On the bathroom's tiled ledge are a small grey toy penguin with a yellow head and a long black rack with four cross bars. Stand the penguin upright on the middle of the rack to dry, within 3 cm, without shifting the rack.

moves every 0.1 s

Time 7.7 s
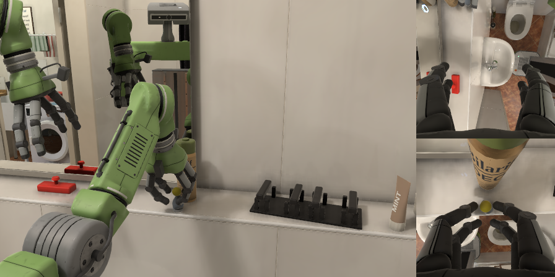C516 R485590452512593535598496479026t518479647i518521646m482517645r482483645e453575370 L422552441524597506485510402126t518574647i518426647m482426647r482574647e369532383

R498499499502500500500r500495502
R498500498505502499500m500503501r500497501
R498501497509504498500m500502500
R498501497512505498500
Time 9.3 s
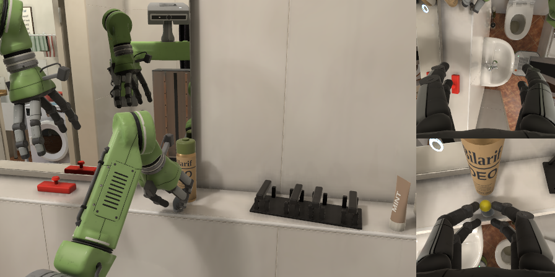C516 R485592452522578559594499466020t518483647i518518647m482517646r482483647e449594361 L422552441524597506485510402126t518574647i518426647m482426647r482574647e369532383

Rt500504498i500493498m500495498r500506498
Rt500506498i500490497m500492497r500508497
Rt500504499i500493497m500495498r500505498
Rt500506498i500493497m500496499r500503499
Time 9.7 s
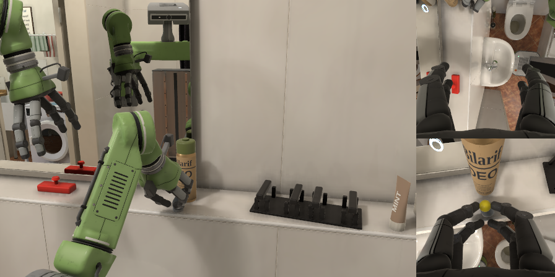C516 R485592452522578559594499466018t518483646i518516646m482511644r482490644e449594361 L422552441524597506485510402126t518574647i518426647m482426647r482574647e369532383

hold
Ri500493498r500501500
Ri500492498r500501500
R499497498i500492497r500502499
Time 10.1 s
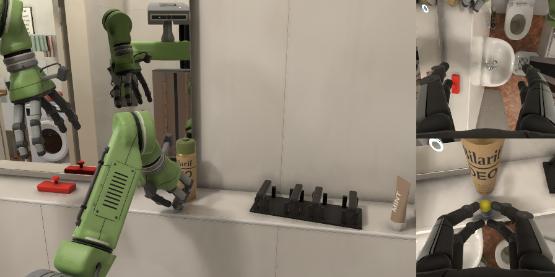C516 R485592452522578559594499466018t518483646i518517646m482509644r482490644e449594361 L422552441524597506485510402126t518574647i518426647m482426647r482574647e369532383

R500494499t500507498i500490497m500498499
R505489499r500502499
R515483499
R526478499500501500500
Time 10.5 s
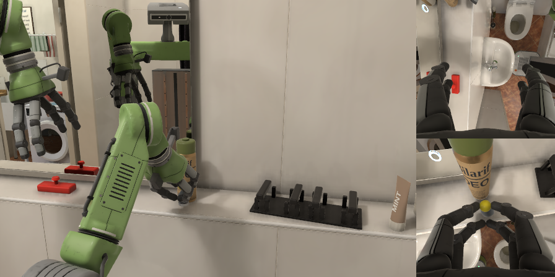C516 R489587452522578559594499466017t518484646i518517646m482508643r482492643e451590362 L422552441524597506485510402126t518574647i518426647m482426647r482574647e369532383

R537476499500504500500i500489496m500499500r500502500
R545475498501506500500t500507498e525475509
R547475498501506500500t500508497m500498499e526474508
R548477498500506499500t500509497i500487496m500497499r500503499e526473508
